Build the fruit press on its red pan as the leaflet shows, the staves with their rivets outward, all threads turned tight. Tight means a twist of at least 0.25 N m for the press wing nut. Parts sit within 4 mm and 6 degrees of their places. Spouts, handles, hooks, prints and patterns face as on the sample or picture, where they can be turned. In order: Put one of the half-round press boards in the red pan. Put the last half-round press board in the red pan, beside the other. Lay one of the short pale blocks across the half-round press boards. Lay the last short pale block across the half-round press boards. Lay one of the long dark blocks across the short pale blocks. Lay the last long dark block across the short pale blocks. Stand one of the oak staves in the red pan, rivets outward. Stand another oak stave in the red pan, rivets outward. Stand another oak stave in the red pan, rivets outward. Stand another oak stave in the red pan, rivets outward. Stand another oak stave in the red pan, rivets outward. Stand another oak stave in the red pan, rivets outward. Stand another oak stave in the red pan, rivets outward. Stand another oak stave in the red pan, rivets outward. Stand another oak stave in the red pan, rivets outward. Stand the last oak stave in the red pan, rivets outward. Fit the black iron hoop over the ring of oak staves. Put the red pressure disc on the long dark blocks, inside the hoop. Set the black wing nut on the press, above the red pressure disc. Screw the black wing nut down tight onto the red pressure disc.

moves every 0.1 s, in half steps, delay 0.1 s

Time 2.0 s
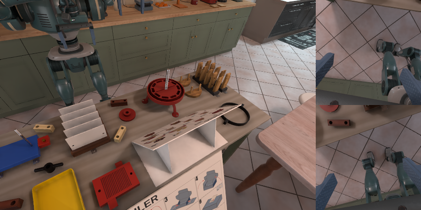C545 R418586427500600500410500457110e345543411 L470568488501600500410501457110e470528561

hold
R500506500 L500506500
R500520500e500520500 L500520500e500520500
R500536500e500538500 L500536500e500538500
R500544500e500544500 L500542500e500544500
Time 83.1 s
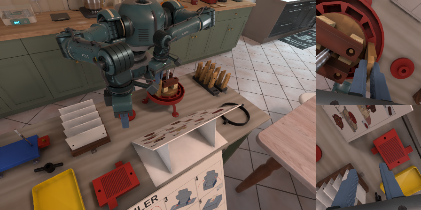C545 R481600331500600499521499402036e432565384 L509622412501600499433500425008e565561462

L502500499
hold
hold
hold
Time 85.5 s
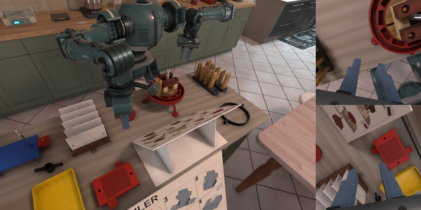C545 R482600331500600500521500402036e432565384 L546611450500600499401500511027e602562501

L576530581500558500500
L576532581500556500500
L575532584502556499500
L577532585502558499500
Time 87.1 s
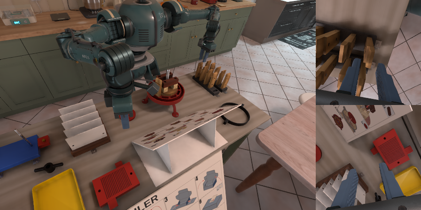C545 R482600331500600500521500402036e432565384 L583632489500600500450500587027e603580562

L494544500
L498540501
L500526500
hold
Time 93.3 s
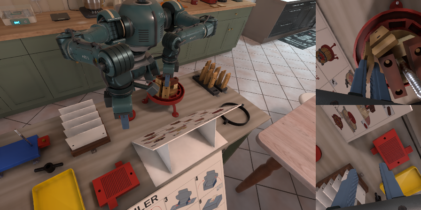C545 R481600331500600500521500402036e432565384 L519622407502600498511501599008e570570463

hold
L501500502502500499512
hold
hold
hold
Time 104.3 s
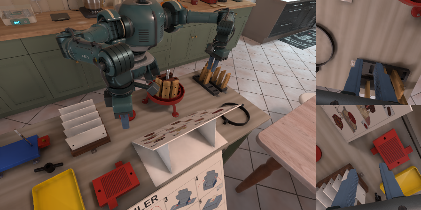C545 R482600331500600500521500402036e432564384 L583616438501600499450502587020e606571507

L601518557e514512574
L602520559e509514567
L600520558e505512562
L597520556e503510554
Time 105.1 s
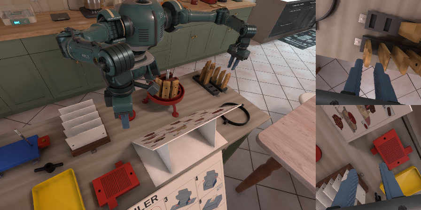C545 R482600331500600500521500402036e432564384 L621626459500600500450500587020e610576533

L503526503e500508500
L500510500e500502500
hold
hold
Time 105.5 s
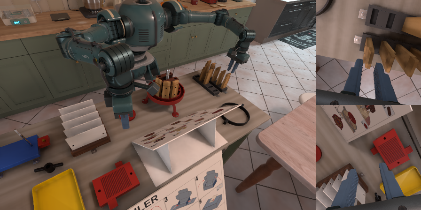C545 R482600331500600500521500402036e432564384 L622631459500600500450500587020e610578534

L496518499497500499500
L493538498
L496546499499500498500
L498540501
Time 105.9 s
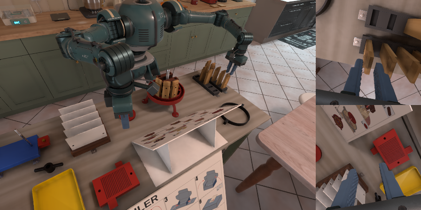C545 R482600331500600500521500402036e432564384 L621636459501600499450501587020e610579534

L500522500
L500508500
L500500500
L500500500500500500480
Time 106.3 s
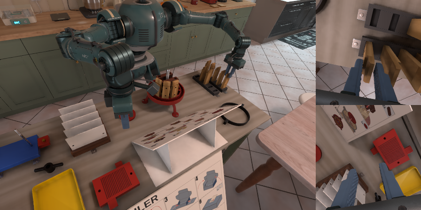C545 R482600331500600500521500402036e432564384 L621640459501600499450501587020e610581534

hold
hold
hold
L500496500
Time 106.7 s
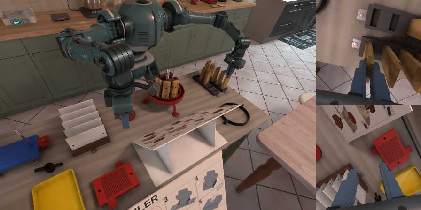C545 R482600331500600500521500402036e432564384 L621640459501600499450501587008e610581534

L500480500
L497458499
L489434493500496500500
L475422484500494500500
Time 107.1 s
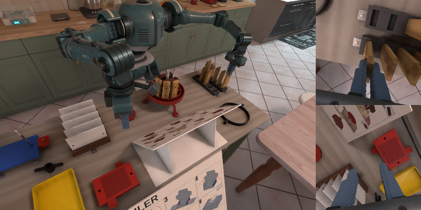C545 R482600331500600500521500402036e432564384 L621635459501600499450501587008e610580534

L449430470500488500500e500470477
L426448454501484502500e500474458
L413464447501480502500e498478448
L407472444501478502500
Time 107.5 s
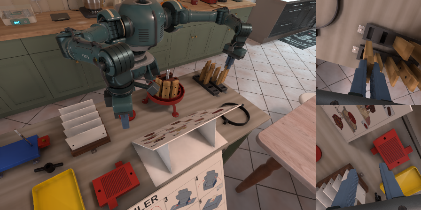C545 R482600331500600500521500402036e432564384 L609621452501600499442501581008e610574529

L406474445500478500500
L403474444501478502500
L403474444501478502500
L406476445501478502500e479480425
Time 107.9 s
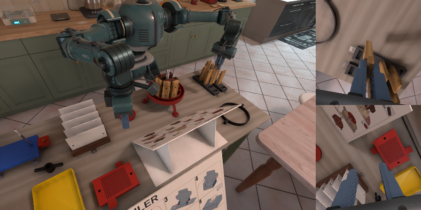C545 R482600331500600500521500402036e432564384 L588616441501600500429501571008e608571515

L406474445500478500500e472474423
L407474444500478500500e464472419
L405474443501478502500
L405474443501478502500
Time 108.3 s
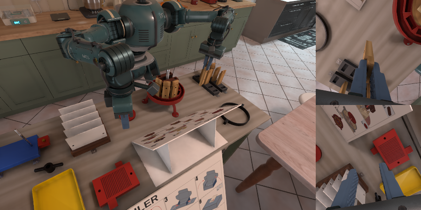C545 R482600331500600500521500402036e432565384 L568610430501600500419501558008e602566499

L407474444500478500500
L411476447498480501500
L424490455498482501500
L443508467500486500500
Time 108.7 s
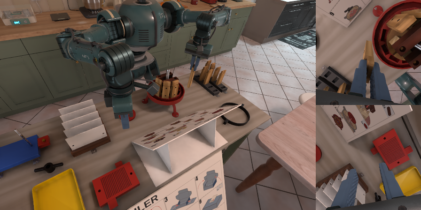C545 R481600331500600500521500402036e432565384 L548606419500600500411500545008e591562482

L465526481500492500500e478504474
L484534491e495510491
L497524499e501508497
L500510500
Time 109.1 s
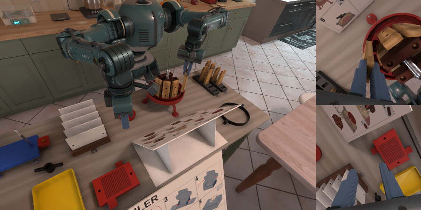C545 R482600331500600500521500402036e432564384 L542611415500600500409500541008e586563476

hold
hold
L489504506
L476512511499500498500
L472518512
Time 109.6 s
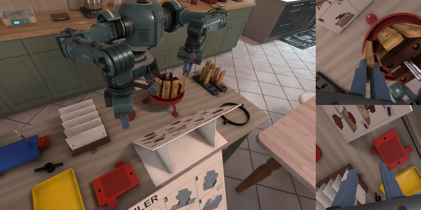C545 R482600331500600500521500402036e432564384 L541612415500600500409500541008e586563476

L477520508499500498500
L489522504
L496524501
L500526500
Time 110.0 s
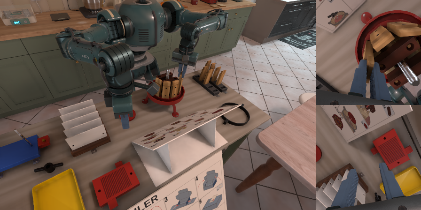C545 R482600331500600500521500402036e432564384 L537616417502600499409502541008e585565475

L500530500
L500534500
L500536500
L500532500
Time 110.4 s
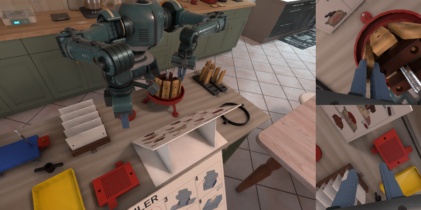C545 R482600331500600500521500402036e432564384 L537620417502600499409502541008e586568475

L500530500
hold
hold
L500518500
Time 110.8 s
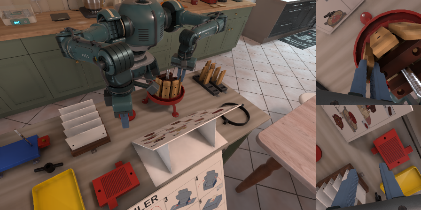C545 R481600331500600499521499402036e432564384 L537622417502600498409502541008e586569475

L500506500
L500502500
hold
hold
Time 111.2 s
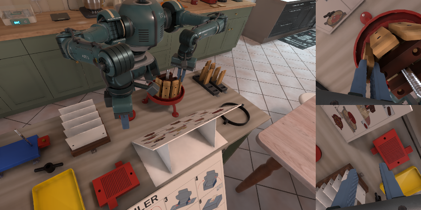C545 R482600331500600500521500402036e432565384 L537622417502600499409502541008e586569475

L500500500
L500498500500500500512
hold
hold
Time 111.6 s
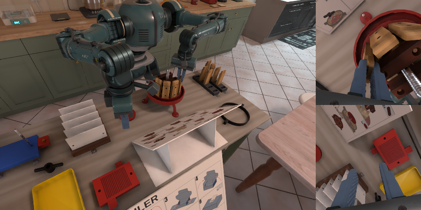C545 R482600331500600500521500402036e432564384 L537621417502600499409502541013e586569475

hold
L500496500
L500478500e496482499
L503458501e497472503
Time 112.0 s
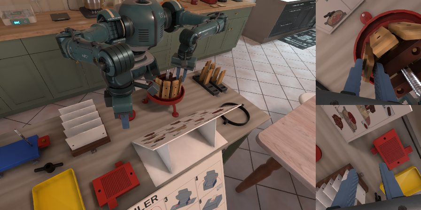C545 R482600331500600500521500402036e432564384 L537621417502600499409502541020e586568475

L510448511500502500500e504472511
L521452524500506500500e518478525
L543472548500512500500e538490546
L562494567500516500500e557504569
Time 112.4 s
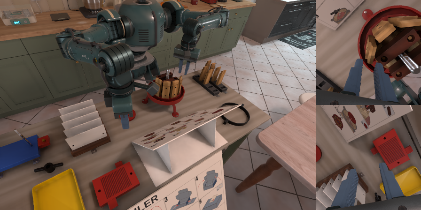C545 R481600331500600500521500402036e432565384 L540611421502600499410502543020e587563478

L575512579501520502500e562514584
L577518585503522501500e559518593
L578520587503522501500e553520600
L578520587500522500500
